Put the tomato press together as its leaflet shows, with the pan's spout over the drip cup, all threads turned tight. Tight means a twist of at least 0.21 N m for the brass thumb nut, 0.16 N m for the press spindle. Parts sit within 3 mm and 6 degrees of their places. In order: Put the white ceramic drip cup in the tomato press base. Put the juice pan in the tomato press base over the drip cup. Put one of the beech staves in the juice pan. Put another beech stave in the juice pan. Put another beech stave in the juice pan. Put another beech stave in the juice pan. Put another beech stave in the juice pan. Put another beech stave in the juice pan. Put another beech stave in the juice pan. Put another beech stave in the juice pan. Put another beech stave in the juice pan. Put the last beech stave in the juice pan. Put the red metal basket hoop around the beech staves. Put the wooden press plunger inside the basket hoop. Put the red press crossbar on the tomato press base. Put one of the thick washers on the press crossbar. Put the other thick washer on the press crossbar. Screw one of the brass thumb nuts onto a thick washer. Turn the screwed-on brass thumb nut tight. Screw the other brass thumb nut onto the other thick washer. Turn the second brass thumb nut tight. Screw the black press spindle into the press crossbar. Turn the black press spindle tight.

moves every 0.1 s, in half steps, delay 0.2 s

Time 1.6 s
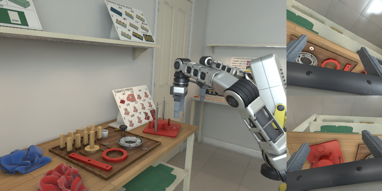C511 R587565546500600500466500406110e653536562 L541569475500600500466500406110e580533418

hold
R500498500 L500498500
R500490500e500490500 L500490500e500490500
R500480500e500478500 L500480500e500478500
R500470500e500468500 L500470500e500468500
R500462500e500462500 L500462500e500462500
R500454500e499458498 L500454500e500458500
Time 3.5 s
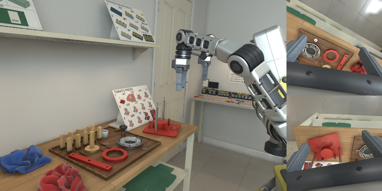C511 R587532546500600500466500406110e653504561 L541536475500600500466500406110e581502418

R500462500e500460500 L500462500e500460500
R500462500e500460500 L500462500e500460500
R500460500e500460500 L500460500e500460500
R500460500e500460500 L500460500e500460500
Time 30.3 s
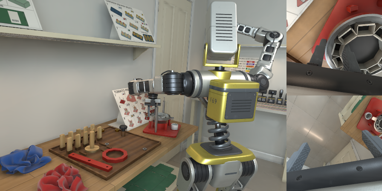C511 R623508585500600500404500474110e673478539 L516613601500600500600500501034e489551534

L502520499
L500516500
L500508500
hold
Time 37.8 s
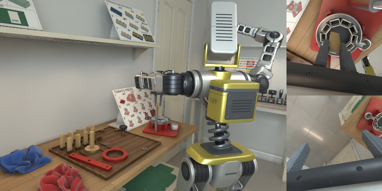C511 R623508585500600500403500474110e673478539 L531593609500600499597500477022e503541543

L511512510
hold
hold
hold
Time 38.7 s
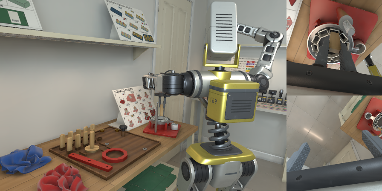C511 R623508585500600500403500474110e673478540 L534599612500600499596500472022e509543545

L500520500
L500512500
hold
L500502500
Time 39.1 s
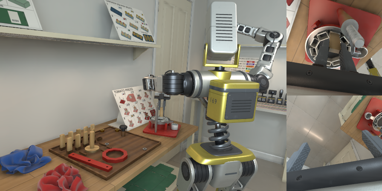C511 R623508585500600500403500474110e673478540 L534603613500600499596500472022e509545545

hold
L500502500500500500510
L500502500500500500509
hold
hold
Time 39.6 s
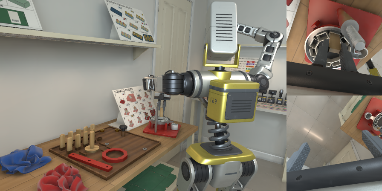C511 R623508585500600500403500474110e673478539 L534603612500600499596500472031e509545545

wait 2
L500496500
L500480500
L498458501
L493436497500502500500
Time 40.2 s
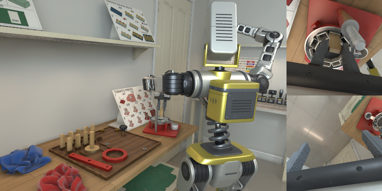C511 R623508585500600500403500474110e673478539 L534601613500600499596500472031e509544545

L488424491500506500511
L470430481500516500500
L451444469498526501500
L427464456498536501500
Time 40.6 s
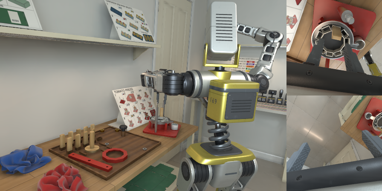C511 R623508585500600500403500474110e673478539 L531586610500600500594500467042e503537544

L409484445499544498500
L399504437499550498500
L398518435500552500500
L396524436500552500500
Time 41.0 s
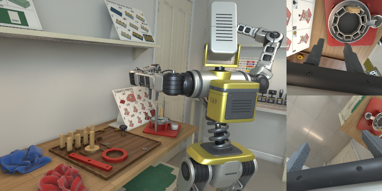C511 R623508585500600500404500474110e673478540 L512582599500600500579500438042e485537533

L396526436497550499500
L396526436497550499500
L398526435500552500500
L398526435500552500500
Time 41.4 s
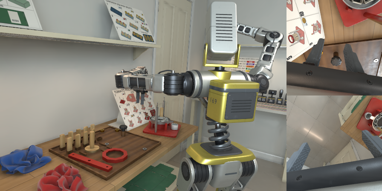C511 R623508585500600500403500474110e673478539 L489588585500600500549500413042e470539516

L396526436500552500500
L396526436500552500500
L396526436500552500500
L395526435498552501500
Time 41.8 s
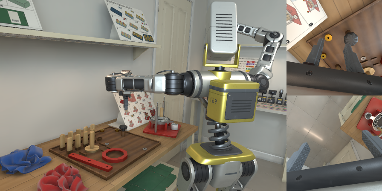C511 R623508585500600500403500474110e673478539 L463594570500600500507500400042e461540499

L396524436498552501500
L396524436500552500500
L399526437500552500500
L409526443500546500500
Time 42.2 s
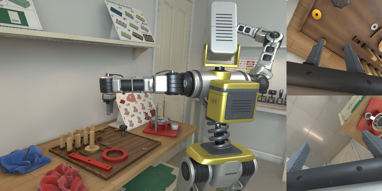C511 R623508585500600500403500474110e673478539 L442599557500600500473500404042e458541487

L425526454500538500500
L449524470499526503500
L471522483499516503500
L488514491
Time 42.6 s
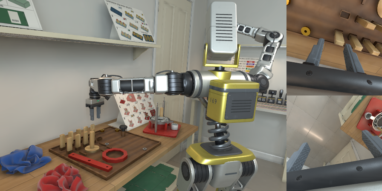C511 R623508585500600500403500474110e673478539 L426605547500600500447500415042e458542483

L496504498500502500500
L500500500
hold
L503502501500500500493
